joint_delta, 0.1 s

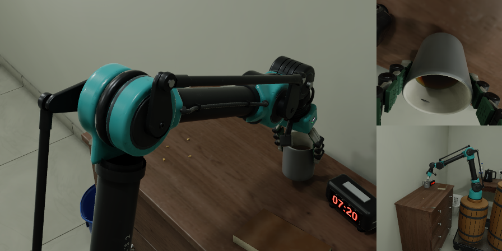R joints -14 17 116 2 71 -6, 855 123 92, 30 10 -95, -33 95 0, 77. Camera -15 -638 988, 48 66 -58, 80 -60 -3

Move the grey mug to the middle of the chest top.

R468478502490498533485
